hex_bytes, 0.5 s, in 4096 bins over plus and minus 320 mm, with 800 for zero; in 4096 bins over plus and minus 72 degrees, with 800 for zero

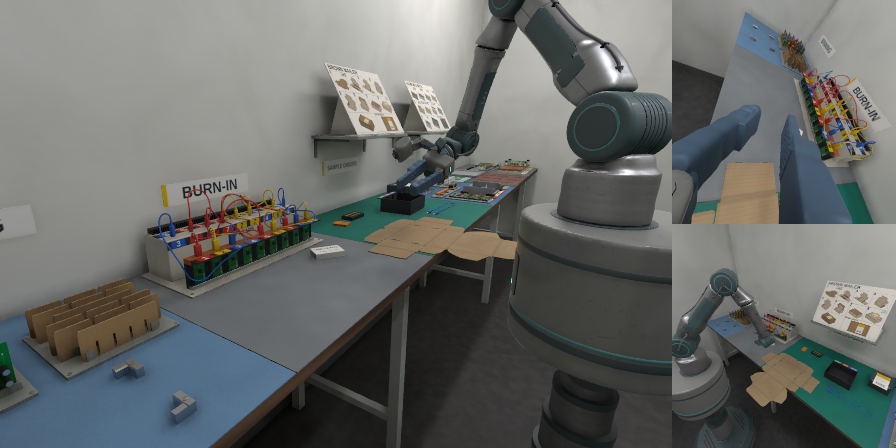R 184 161 997, -77 45 -46, -61 -30 73, 30. Base. Camera 1177, 0 27 96, 100 0 0

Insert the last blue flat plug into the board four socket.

7FF7FE7F87FE804800AA58084EB7FF
